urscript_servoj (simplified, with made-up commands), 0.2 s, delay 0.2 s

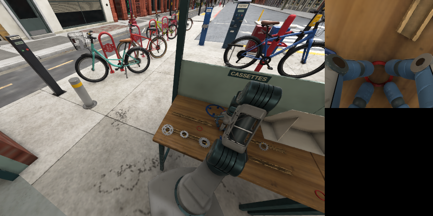R joints 62 -17 28 111 0 41 8, 399 -407 18, 0 0 -100, 61 -79 0, 28, tips 0 -23 157, 25 0 157, 0 23 158, -24 0 158. Torso joints 595. Base. Head -12 45. Camera 19 146 719, 69 -15 -71, -21 -98 0
servoj([1.0867, -0.3050, 0.4852, 1.9396, 0.0007, 0.7162, 0.1368])
rq_move(211)
set_thumb([0.000, -0.023, 0.157])
set_index([0.025, 0.000, 0.157])
set_middle([0.000, 0.023, 0.158])
set_ring([-0.024, 0.000, 0.158])
set_torso([0.595])
set_base([0.000, 0.000, 0.0000])
set_head([-0.2110, 0.7866])

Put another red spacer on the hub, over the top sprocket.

servoj([1.0870, -0.3034, 0.4930, 1.9366, -0.0038, 0.7155, 0.1371])
rq_move(222)
set_thumb([0.000, -0.024, 0.158])
set_index([0.017, 0.000, 0.158])
set_middle([0.000, 0.017, 0.158])
set_ring([-0.018, 0.000, 0.157])
set_base([0.000, 0.000, 0.0003])
